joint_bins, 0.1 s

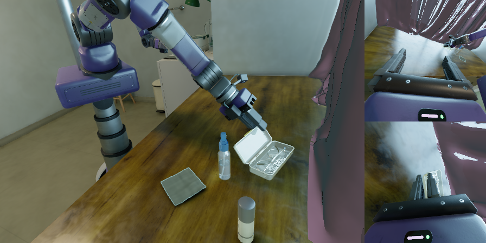R joints 84 52 37 102 24 -28 47, 377 -623 833, 49 -47 -74, 25 -74 63, 14. L joints 20 45 3 125 91 59 14, 437 32 1004, 36 -92 -16, -90 -39 18, 94. Torso joints 272. Camera -50 -1037 1164, 35 82 -45, 89 -45 -11

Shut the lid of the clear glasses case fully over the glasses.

127 127 127 127 131 131 127 35 128 128 128 128 128 128 128 255 128
